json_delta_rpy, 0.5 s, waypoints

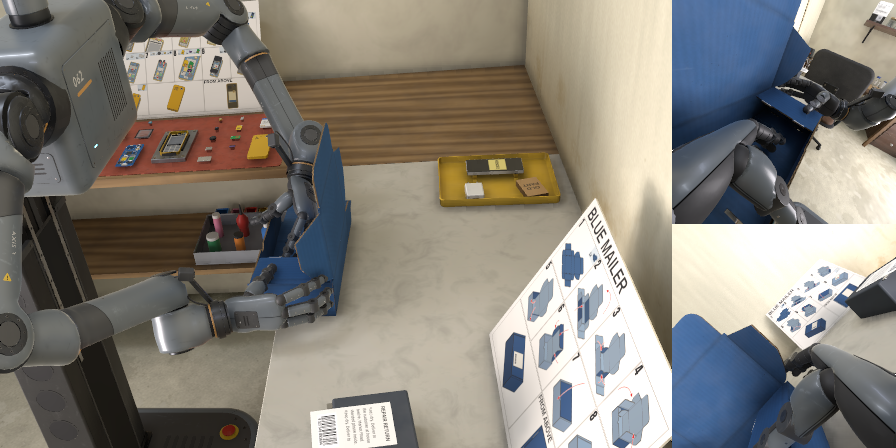R 424 -89 884, 52 85 -6, 86 -51 7, 96, tips 21 -13 122, 28 98 126, 6 107 125, -18 107 121. L 349 78 852, -66 -45 -60, -67 72 19, 96, tips 15 21 117, 29 -106 123, 6 -107 124, -18 -106 121. Base. Camera 660 -1117 1686, -13 82 -55, 99 9 -10

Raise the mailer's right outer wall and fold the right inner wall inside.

{"right": {"position": {"x": -1.4, "y": -13.5, "z": -9.6}, "rotation": {"roll": -0.2, "pitch": 3.8, "yaw": -14.4}, "grip": 0.99, "thumb": {"thumb_x": -9.8, "thumb_y": 1.8, "thumb_z": -0.4}, "index": {"index_x": 0.6, "index_y": 5.6, "index_z": -1.0}, "middle": {"middle_x": 0.0, "middle_y": 0.2, "middle_z": 0.0}, "ring": {"ring_x": -0.2, "ring_y": 0.0, "ring_z": 0.0}}, "left": {"position": {"x": 0.8, "y": 1.7, "z": -6.0}, "rotation": {"roll": 0.2, "pitch": 1.1, "yaw": -0.3}, "thumb": {"thumb_x": -4.0, "thumb_y": -5.4, "thumb_z": 2.4}, "index": {"index_x": 0.2, "index_y": 0.1, "index_z": 0.1}, "middle": {"middle_x": 0.0, "middle_y": 0.1, "middle_z": 0.5}, "ring": {"ring_x": 0.0, "ring_y": 0.0, "ring_z": 0.8}}, "base": {"forward": 0.1, "left": 0.0, "turn_left": 0.0}}
